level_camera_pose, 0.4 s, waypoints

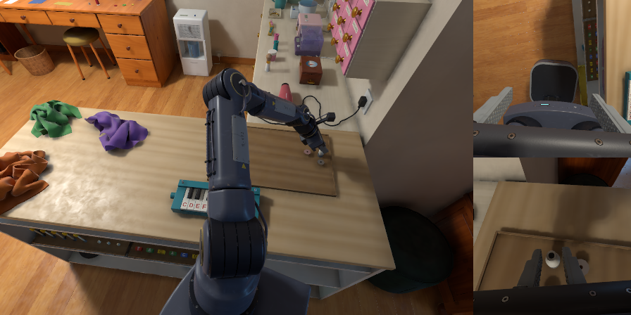R 342 692 597, 64 77 5, 7 0 -100, 28. L -391 362 33, 0 100 0, 37 0 93, 110. Base. Head -68 52. Camera 1536, 0 79 62, 100 0 0
R585673399564577505507500400028 L402590258500600500537500593110 B500500500 E500500

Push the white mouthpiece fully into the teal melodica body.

R585673399564576504506500400000
